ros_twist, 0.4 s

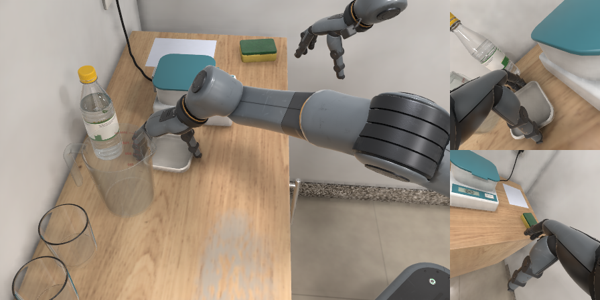R 574 95 960, 0 0 -100, 100 0 0, 96, tips 17 -13 122, 29 106 124, 6 107 125, -18 107 121. L 644 484 875, 3 1 -100, -77 -63 -3, 96, tips 17 15 121, 28 -100 125, 6 -100 125, -17 -101 121. Camera 72 800 1549, 53 -44 -73, -64 -77 -1

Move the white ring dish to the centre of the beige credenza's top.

right_twist: {linear: {x: 0.000, y: 0.000, z: 0.000}, angular: {x: 0.00, y: 0.00, z: 0.00}}
right_gripper: {position: 0.096}
right_thumb: {thumb_x: 0.000, thumb_y: 0.000, thumb_z: 0.000}
right_index: {index_x: 0.000, index_y: 0.000, index_z: 0.000}
right_middle: {middle_x: 0.000, middle_y: 0.000, middle_z: 0.000}
right_ring: {ring_x: 0.000, ring_y: 0.000, ring_z: 0.000}
left_twist: {linear: {x: -0.001, y: -0.001, z: -0.001}, angular: {x: 0.00, y: 0.00, z: 0.00}}
left_gripper: {position: 0.082}
left_thumb: {thumb_x: 0.002, thumb_y: -0.065, thumb_z: 0.009}
left_index: {index_x: -0.003, index_y: 0.028, index_z: 0.006}
left_middle: {middle_x: 0.000, middle_y: 0.000, middle_z: 0.002}
left_ring: {ring_x: -0.001, ring_y: 0.004, ring_z: 0.001}
